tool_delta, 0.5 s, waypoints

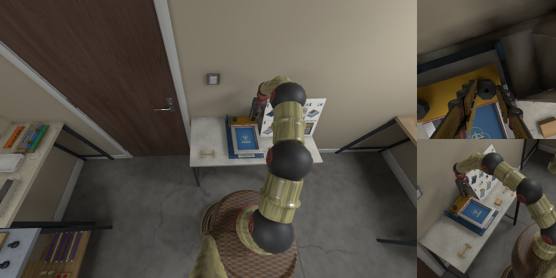R 342 918 696, 0 100 -1, 97 0 -23, 34. Base. Camera 1895, 0 87 48, 100 0 0

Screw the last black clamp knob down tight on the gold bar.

R504500499502501614467 B500500500
